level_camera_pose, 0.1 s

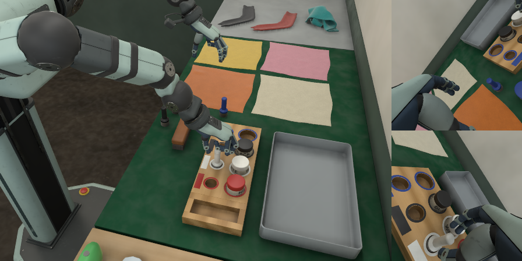R 53 602 610, 0 100 -1, 100 0 -2, 34, tips 12 16 104, 20 63 105, 5 63 105, -8 34 55. L 35 505 924, 0 100 0, -96 0 28, 74, tips 13 4 105, 20 -81 105, 5 -83 105, -9 -34 56. Base. Camera 681, 0 66 75, 100 1 0
R513650402500600499600500498034t500500500i500500500m500500500r500500500 L509626481500600500404500528074t500500500i500500500m500500500r500500500 B500500500

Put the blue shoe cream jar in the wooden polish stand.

R512643402500600499600500498035r500500499 L507628478500600500404500528066t500495500i500505500m500505500
